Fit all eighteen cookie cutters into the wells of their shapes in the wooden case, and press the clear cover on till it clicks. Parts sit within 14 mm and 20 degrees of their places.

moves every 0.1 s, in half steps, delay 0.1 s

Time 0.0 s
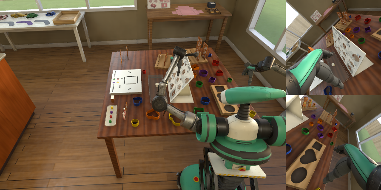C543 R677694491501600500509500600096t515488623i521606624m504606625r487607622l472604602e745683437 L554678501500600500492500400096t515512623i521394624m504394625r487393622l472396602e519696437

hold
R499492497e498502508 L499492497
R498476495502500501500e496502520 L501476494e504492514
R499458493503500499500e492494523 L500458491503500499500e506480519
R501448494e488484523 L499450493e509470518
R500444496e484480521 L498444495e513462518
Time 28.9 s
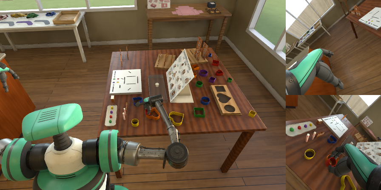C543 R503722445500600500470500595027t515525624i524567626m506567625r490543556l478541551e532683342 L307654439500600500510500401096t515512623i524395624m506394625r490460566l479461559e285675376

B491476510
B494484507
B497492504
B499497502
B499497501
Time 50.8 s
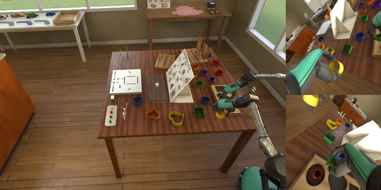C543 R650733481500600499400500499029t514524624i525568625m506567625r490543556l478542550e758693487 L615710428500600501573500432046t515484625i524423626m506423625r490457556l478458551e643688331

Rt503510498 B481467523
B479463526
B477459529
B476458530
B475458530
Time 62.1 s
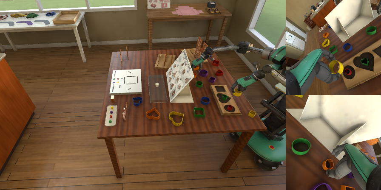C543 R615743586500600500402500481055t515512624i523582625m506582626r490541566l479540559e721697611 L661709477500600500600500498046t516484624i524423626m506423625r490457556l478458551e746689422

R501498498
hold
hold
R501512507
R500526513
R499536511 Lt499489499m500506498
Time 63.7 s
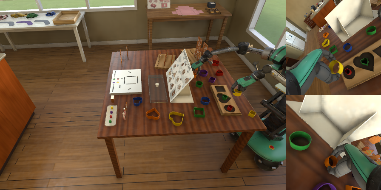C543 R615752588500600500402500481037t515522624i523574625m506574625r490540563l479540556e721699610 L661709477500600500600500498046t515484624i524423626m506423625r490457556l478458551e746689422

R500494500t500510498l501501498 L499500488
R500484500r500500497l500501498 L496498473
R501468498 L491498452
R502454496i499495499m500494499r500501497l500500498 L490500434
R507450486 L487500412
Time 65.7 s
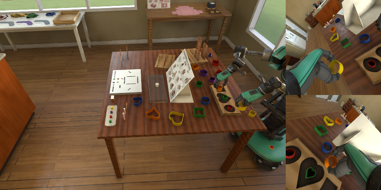C543 R646729510500600500402500478036t515522624i524573625m506573625r489542556l478542551e707699593 L655710443500600500600500498046t515484624i524423626m506423625r490457556l478458551e753690410

R548502387e467506417
R545512393500498500500e474508416
R538522409
R530532430
R520538458
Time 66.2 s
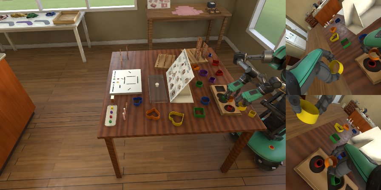C543 R657732482500600501403500477036t515522624i524573625m506573625r489542556l478542551e698701571 L655710442500600500600500498046t515484624i524423626m506423625r490457556l478458551e753690411

R508536481
R502526496
R502514501
R502506501
hold
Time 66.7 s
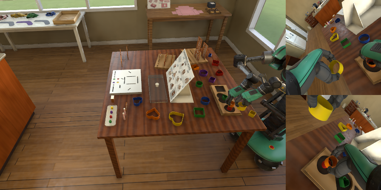C543 R659739478500600500403500476036t515522624i524573625m506573625r489542556l478542551e698705567 L655710443500600500600500498046t515484624i524423626m506423625r490457556l478458551e753690411

R500500500
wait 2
Lt502489499
R500500500
R502504501
R502510501501500503500
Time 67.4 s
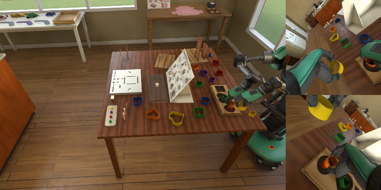C543 R659740478500600500403500476036t515522624i524573625m506573625r489542556l478542551e698705567 L655710443500600500600500498046t516484624i524423626m506423625r490457556l478458551e753690411

R502512501
R502510501
R500512500
R500516500
R500520500
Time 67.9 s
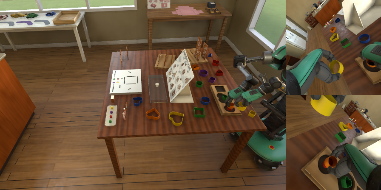C543 R659743478499600501403499476036t515522624i524573625m506573625r489542556l478542551e699707567 L655710443500600500600500498046t516484624i524423626m506423625r490457556l478458551e753690411

R500522500
R500522500
R502518501e499500502
R502512501
R500506500t502508499i499496500m500496499 Lt500488499
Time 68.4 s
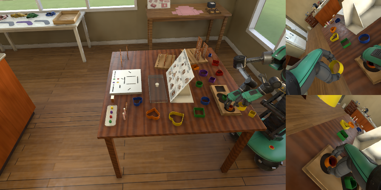C543 R659749478499600501403499476036t515522624i524573625m506573625r489542556l478542551e699708568 L655710443500600500600500498046t516484624i524423626m506423625r490457556l478458551e753690410

R500504500t501503500i500499500m500498500
Rt500499500i500501500m500501500
R502502501t499499500i500501500
Rt499498500i500502500m500502500
Rt500498500i500502500m500502500
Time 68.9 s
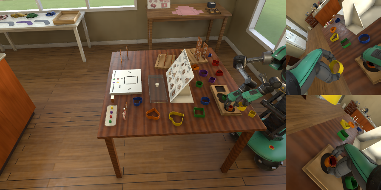C543 R659750478499600501403499476040t515520624i524574625m506575625r489542556l478542551e699708568 L655710443500600500600500498046t516484625i524423626m506423625r490457556l478458551e753690410

Rt500497500i500504500m500504500
Rt500497500i500502500m500503500r500499501l500499501
Rt500497500r501497503
R500490500r500499506l501498505
R500476500r500499505l501499504
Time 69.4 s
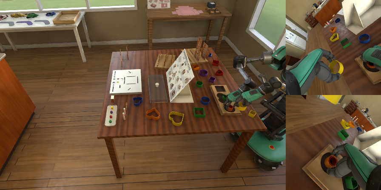C543 R659750478499600501403499476047t515516624i524578625m506578626r490540558l478541552e699709568 L655710443500600500600500498046t516484625i524423626m506423625r490457556l478458551e753690410

R501466503l501498504
R503462511t500501500m500499500r500500505l501500504
R506466528500502500500t500504500i500498500m500498500r500500504
R511472549t501508499i499496500m500496499r500501501l500501501
R516476574501504498500t500503500i500499500m500498500r500500501l500500501 L502504510
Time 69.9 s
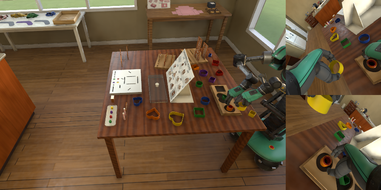C543 R660741482499600500403499477044t515518624i524577625m506577625r490540566l479539559e699706570 L655710442500600500600500498046t516484625i524423626m506423625r490457556l478458551e753690410

R522478595501508498500t500498500 L502512522
R526480611500510500500m500501500e536478600 L505524541t499488498i500505499
R528480619500510500500e550472607 L508538563
R528482623501510498500t500499500e562470605 L509552586
R528484623502512496500 L511564600498500499500
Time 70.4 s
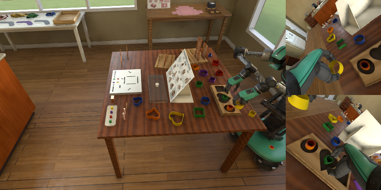C543 R666736507498600500401498484044t515518624i524576625m506576625r490540566l479539559e708701594 L656715451500600500600500498046t515484625i524424625m506423625r490457556l478458551e752693412

R528486623501512498500 L511570600
R526486622501512498500 L509568591
R527486620501514498500 L508562567t502488499
R527486620501516498500 L505552541
R527484620501514498500e630450553 L503536520e499512506
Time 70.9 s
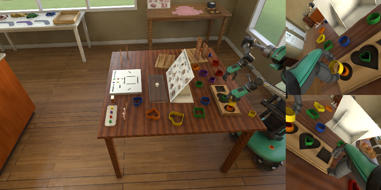C543 R673732540499600500400499496044t515517624i524576625m506576625r490540566l479539559e733690620 L658733475500600499600500498046t514484624i524424625m506423625r490457556l478458551e747701421

R527484620501514498500e634456537 L502522505
R526486622500516500500e636464521 L501510498
R524486621500516500500e630472507 L501506498
R524486621500516500500e618480494
R522488622501516498500e605490490
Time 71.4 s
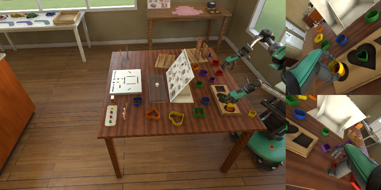C543 R682728577499600500401499511044t515517624i524576625m506576625r490540566l479539559e770679628 L659739478500600499600500498046t515484625i524424625m506423625r490457556l478458551e747703422

R519488623501516498500
R518490625500516500500
R518492625500516500500
R514494625500514500500e543504487
R507496624502514501500e524508492
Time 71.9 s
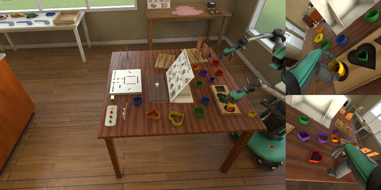C543 R688726610500600499403500526044t515517624i524576625m506576625r490540566l479539559e794676623 L659739478500600499600500498046t515484625i524424625m506423625r490457556l478458551e747703422

R504502626503514499500e511508497
R498508625501514498500e496508503
R490512623500514500500e482510509
R482518621502512501500e468510513
R475522620502512501500e455514517
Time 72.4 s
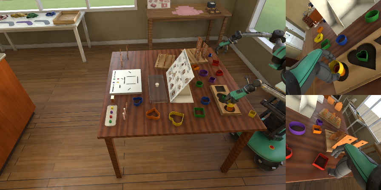C543 R688728645500600499407501538044t515517624i524576625m506576625r490540566l479539559e795679623 L659739478500600499600500498046t515484625i524424625m506423625r490457556l478458551e747703422

R469528615502510501500
R467534611502510501500
R469536597502508501500 L500502500501500498500
R474538575504506500500 L500500500
R485536546504504500500
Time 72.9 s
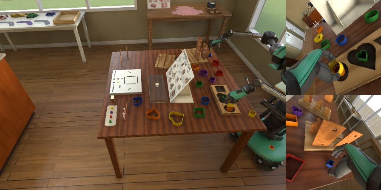C543 R681737674501600498411501545044t515517624i524576625m506576625r490540566l479539559e780684628 L659739478501600500600499498046t515484625i524424625m506423625r490457556l478458551e747703422

R492530520502502501500
R495520504
R498512499
hold
hold
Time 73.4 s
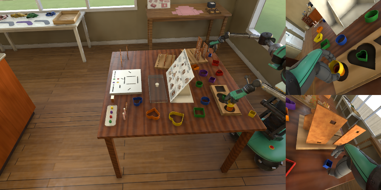C543 R680743678501600499411501546044t515517624i524576625m506576625r490540566l479539559e775686629 L659739478501600500600499498046t515484625i524424625m506423625r490457556l478458551e747703422

R500500500 Lt502488498
hold
hold
hold
R502510505 L502504492
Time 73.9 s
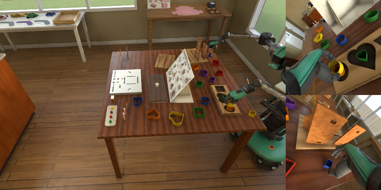C543 R680743679500600500411501546044t515517624i524576625m506576625r490540566l479539559e775686629 L659739478501600500600499498046t516484625i524423625m506423625r490457556l478458551e747703422

R505524512502502501500 L505508487499500497500
R504536509 L506510489
R503540504t500503500i500497500m500498500 L502510496
R500530500t500508500i500492500m500492500 L500512500
R500518500t500512500i500488500m500488500 L500516500
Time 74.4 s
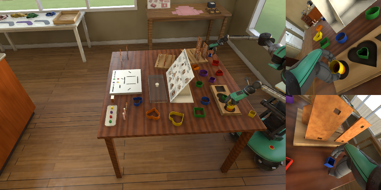C543 R680751680500600500412500547041t515519624i524575625m506575625r490540566l479539559e774688629 L659742476502600499600498498046t516484625i524423625m506423625r490457556l478458551e748704421

Rt500511500i500488500m500488500 L500520500
Rt500501500i500499500m500499500 L501524498
Rt500504499i499499499m500500499r500500499l500500499 L502522501
Rt501510497i499498498m500499498r500500497l500500497 L500516500
R500500500t501511497i499496498m500496498l501500497 L500510500
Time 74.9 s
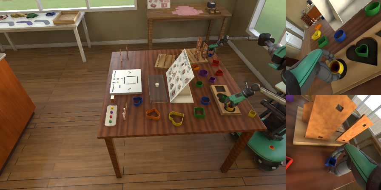C543 R680753680500600500412500547027t515526624i524567625m507568625r490540566l479539559e774688629 L659748476502600499600498498046t516484625i524423625m506423625r490457556l478458551e748706421

Rt501511498i499494499m500494499r500500497 L501508498t500491499i499504499m500504499
Rt501509498i499493499r500500497l501501498 L501506498t500497500i500501500m500501500
Rl501501498 L500504500t500501500i500499500m500499500
Rm499495498r500500497l500500498 Lt500501500i500499500m500499500
Rt501510498r500500497l500500498 Lt500502500i500498500m500498500
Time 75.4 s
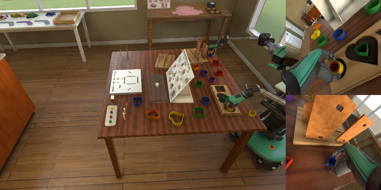C543 R680753680500600500412500547025t515527624i523566625m507567625r490540561l479540555e774688629 L659749476502600499600498498048t516485625i524422625m506422625r490457556l478458551e749708421

Lt500502500i500497500m500497500
Rt501511497r500501497l500501498 Lt500504500i500496500m500496500
Lr500501502l500501501
L502496501t499502500r500502503l500501504
R500494500 L502486501r500503505l500501503
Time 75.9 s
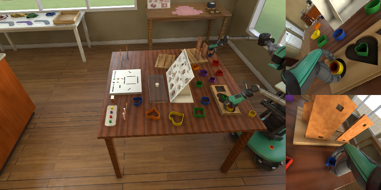C543 R680753680500600500412500547025t515527624i523566625m506566625r490541557l479541552e774688629 L659749476502600499600498498056t516489625i524418625m506418625r490457557l478459551e749708421

R500484500i500495499r500501499l500501499 L501474498r500501506l501501505
R503472499 L501464498500502500500r500500504
R503462495 L503458499500506500500t500497500i499502500m500502500r500500505l501501505
R502460483500498500500t500510498r499502499 L512456495499512502500t500496500e505478482
R504464466 L525456491499518502500t500498500
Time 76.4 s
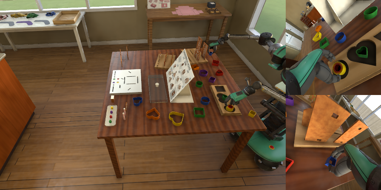C543 R680746679500600501412500547025t515527624i524566626m506567625r490542556l478542551e775687629 L660741476502600499600498495055t515488625i524419625m506418625r490459565l479461558e748705421

R509466439497496501500e537488494 L541464486500526500500t500497500i500502500m500502500
R512464416497494501500e548484491 L554474479502532501500t499500500i501500500m500501500
R515464397500492500500e549482489 L568488474502540501500
R517464385500490500500 L576494472503546499500t500501500i500499500m500499500
R517466378498488499500 L578504471501548498500
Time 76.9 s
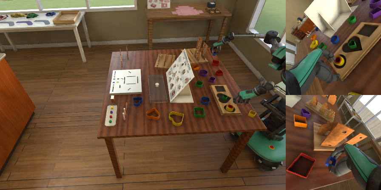C543 R683737659499600501409499542025t515527624i524566625m506567625r490543556l478542551e785682627 L674734471500600499594500466051t515486625i524420625m506420625r490460566l479461559e756703408

R516468375496488498500 L577510470500548500500
R513470376498488499500e525488491 L573516473501542498500
R511472375498486499500e516494495 L567518476503534499500
R507476375496486498500e504494497 L552522482503526499500
R502480375496486498500e490494502 L537526486501518498500
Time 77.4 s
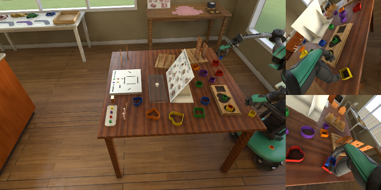C543 R686728625499600501405499532025t515527624i524566625m506567625r490543556l478542551e794678624 L693737463499600500575501433052t515487625i524420625m506419625r490460566l479461559e772707395

R493486375498484499500e471496507 L518526491501510498500
R485492374498484499500e451498515 L505520498
R477500375498486499500e427502518 L502516501
R471504379498486499500e410504516 L500510500
R464508379498486499500e391512513
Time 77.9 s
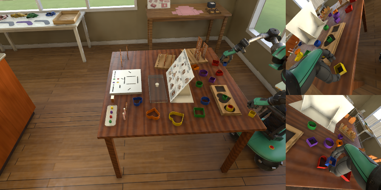C543 R682726591500600500402500519025t515527624i524566625m506567625r490543556l478542551e784677626 L697743462500600501570501429052t515487625i524420625m506419625r490460566l479461559e777710392

R459510379498486499500
R458512383500486500500
R457516385500488500500
R454518385499490502500
R453520387499490502500
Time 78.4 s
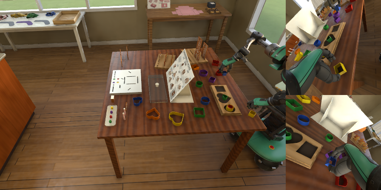C543 R671729562500600500400500508025t515527624i524566625m506567625r490543556l478542551e750683626 L697743462500600501570501429052t515487625i524420625m506419625r490460566l479461559e777710392

R458524399500492500500
R466526414500494500500
R479528441499496502500
R488528467
R496522486499498502500
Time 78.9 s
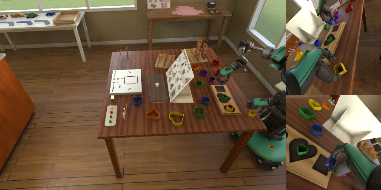C543 R660736537500600500400500501025t515527624i524566625m506567625r490543556l478542551e724695613 L697743462500600501570501429052t515487625i524420625m506419625r490460566l479461559e777710392

R499514497
R501506503
R501504503
Rt502511497i499494498
hold
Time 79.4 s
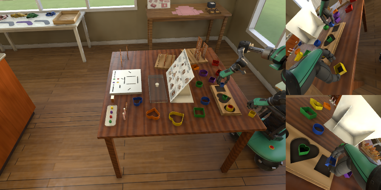C543 R659740536500600500400500500025t515527624i524566625m506567625r490543556l478542551e723697612 L697743462500600501570501429052t515487625i524420625m506419625r490460566l479461559e777710392

hold
R502510501500504500500 L501512498498500499500
R504522502499506502500 L502526496498498499500
R504538502499504502500 L501536498
R501546503 L500538500t500497500i500503500m500503500
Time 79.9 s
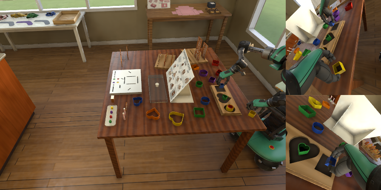C543 R660743536499600499400499503025t515527624i524566625m506567625r490543556l478542551e723697612 L697747461500600500571500429052t515487625i524420625m506419625r490460566l479461559e778711392

R499534502 L500528500t500492500i500508500m500508500
R500516500 L500516500t500488500i500512500m500512500
R501508498 Lt500488500i500512500m500512500
R501506498t500508498i499496499m500497499 Lt500497499i500501500m500501500
R500504500t500503500i500499500m500499500 L500500500t500494498i500501499m500501499r500500498l500500499
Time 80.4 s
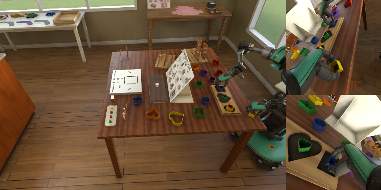C543 R660750536499600499400499503025t515527624i524566625m506567625r490543556l478542551e724699612 L697752461500600500571500429034t515479625i524430626m506429626r490460566l479461559e779714393

Rt500499500i500501500m500501500 Lt501488497i499503499m500502498r500500497l501500497
R502502501t500499500i500501500 Lt501489498m500504498
Rt500498500i500502500m500502500 Li499506499m500506498r500500497
Rt500498500i500502500m500503500 Lt501490498i499507499r500500497l501500498
Rt500497500i500503500m500503500 Ll500500498
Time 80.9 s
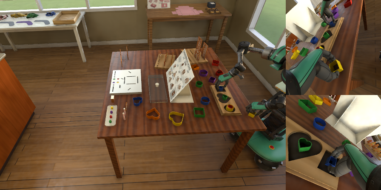C543 R660750536499600499400499503029t515524624i524568625m506568625r490543556l478542551e724699612 L697753461500600500571500429034t515477624i523428625m507428625r490460562l479461556e779714393

Rt500498500r500499502l500499501 Lr500500497l500500498
R500496500i500502500m500502500r501497503l501497503 Ll500500498
R500486500t500499500r500499505l501498505 L500494500
R500476500i500501500r500499503 L502486501i500506499r500499497l500499498
R499468502500498500500r500501505l500500502 L502474501
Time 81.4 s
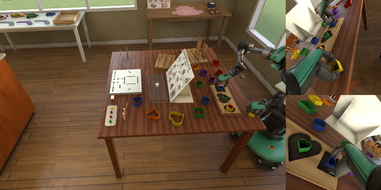C543 R660748536499600499400499503035t515522624i524571625m506572625r490541560l479539555e724699612 L697752461500600500571500429034t515477624i523429625m507428625r490460559l479461553e779714393

R497462501500496500500t500497500i500503500m500503500r500499505l500500502 L502464501e493480496
R490462502500488500500t500492500i500508500m500508500 L503460508500506500500
R482466504501478498500t500486500i500514500m500513500r500499503 L505462516500514500500r500499499l500499499
R473466504501470498500m500511500l501500502 L507464531500522500500
R468468506500466500500m500507500 L510466546500530500500
